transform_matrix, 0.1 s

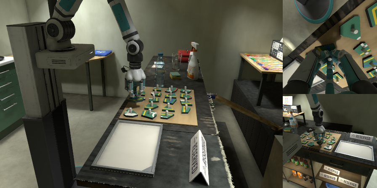R 463 -73 76, 0 0 -100, 100 -10 0, 7, tips 0 -12 146, 11 -3 147, 7 9 146, -7 9 147, -11 -4 146. Base. Camera 614 -1094 505, -11 92 -38, 99 12 0
matrix: 0.098 0.995 0.000 0.463 0.995 -0.098 -0.003 -0.073 -0.002 0.000 -1.000 0.076; gripper: 0.007; thumb: 0.000 -0.012 0.146; index: 0.011 -0.003 0.147; middle: 0.007 0.009 0.146; ring: -0.007 0.009 0.147; little: -0.011 -0.004 0.146
base: 0.000 0.000 0.000

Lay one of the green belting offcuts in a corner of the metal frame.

matrix: 0.100 0.995 -0.003 0.470 0.995 -0.100 -0.002 -0.113 -0.002 -0.003 -1.000 0.095; gripper: 0.000; thumb: 0.000 -0.004 0.142; index: -0.002 0.001 0.139; middle: -0.001 -0.001 0.139; ring: 0.002 -0.001 0.139; little: 0.001 0.000 0.139
